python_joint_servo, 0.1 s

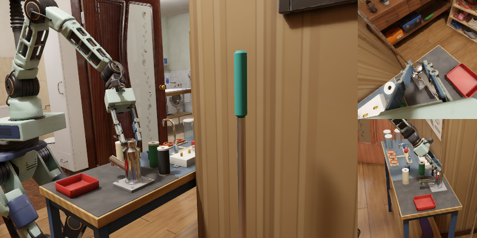R joints 22 35 21 107 -85 37 -68, 624 -186 160, 43 -50 -75, -75 -66 1, 38. Torso joints 364. Camera 1028 -974 365, -28 94 -17, 96 28 -5
arm.servo_j([0.386, 0.609, 0.363, 1.869, -1.488, 0.649, -1.185])
arm.gripper.move(0.038)
torso.move(0.364)

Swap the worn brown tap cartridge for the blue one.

arm.servo_j([0.396, 0.585, 0.375, 1.865, -1.447, 0.653, -1.232])
arm.gripper.move(0.028)
